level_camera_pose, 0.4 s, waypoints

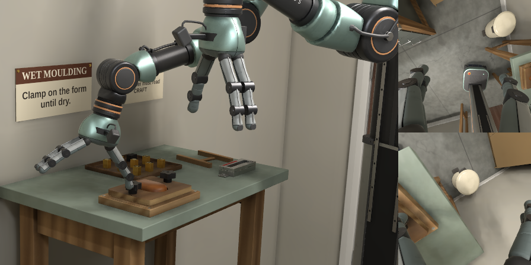R -222 395 1343, -25 96 -15, -82 -30 -49, 126, tips 0 -103 125, 12 103 129, -12 102 129. L 36 175 1017, 0 100 0, -51 0 86, 126, tips 0 75 145, 12 -74 147, -12 -74 147. Base. Camera 469, 1 20 98, 100 -5 0
R445599586475596485418470451126t500500500i500500500m500500500 L509544504500600500449500586126t500500500i500500500m500500500 B500500500

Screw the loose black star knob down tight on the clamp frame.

R445599595475596485419471450126t500495494m500501500
